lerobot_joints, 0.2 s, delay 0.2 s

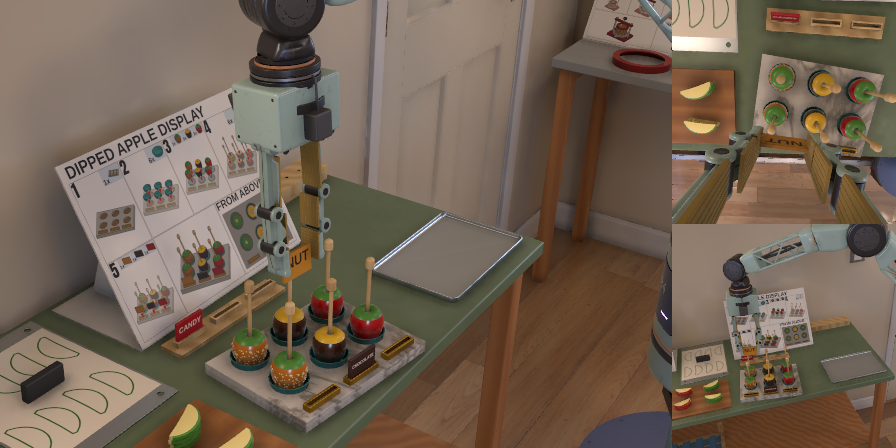R joints -31 43 69 5 71 66, 798 499 228, -7 5 -100, -59 -81 0, 55. Torso joints 39. Base. Camera 687 1727 918, 4 -88 -47, -100 -6 3
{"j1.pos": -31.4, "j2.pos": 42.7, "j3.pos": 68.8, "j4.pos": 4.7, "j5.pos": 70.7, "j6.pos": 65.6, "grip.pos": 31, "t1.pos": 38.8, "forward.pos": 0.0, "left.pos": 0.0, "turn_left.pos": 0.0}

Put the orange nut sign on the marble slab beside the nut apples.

{"j1.pos": -33.9, "j2.pos": 45.0, "j3.pos": 73.6, "j4.pos": 8.2, "j5.pos": 63.9, "j6.pos": 67.3, "grip.pos": 23, "t1.pos": 38.7, "forward.pos": -0.1, "left.pos": 0.1, "turn_left.pos": 0.0}
